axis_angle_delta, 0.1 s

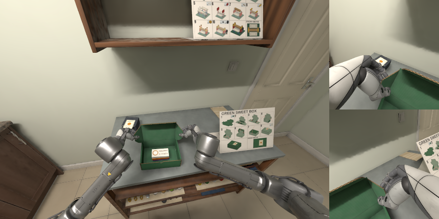R 599 -126 206, 43 60 -68, 78 -62 -6, 25, tips 15 30 134, 25 72 135, 6 71 135, -12 71 131. L 587 159 206, 47 -56 -68, -73 -68 6, 27, tips 15 -29 134, 25 -73 136, 6 -72 135, -11 -73 131. Base. Camera 142 -3 716, 81 -2 -59, -3 -100 0

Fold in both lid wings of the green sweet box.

right position: 0.5 -3.2 2.0; rotation: 0.21 0.05 0.98 9.7; gripper: 3.5; thumb: -0.1 -0.6 0.0; index: 0.0 0.6 0.0; middle: 0.0 0.7 0.0; ring: 0.0 0.7 0.0
left position: 0.2 3.2 2.1; rotation: -0.27 0.01 -0.96 9.3; gripper: 3.9; thumb: -0.1 0.7 0.0; index: 0.0 -0.6 0.0; middle: 0.0 -0.7 0.0; ring: 0.0 -0.7 0.0
base: 0.0 0.0 0.0
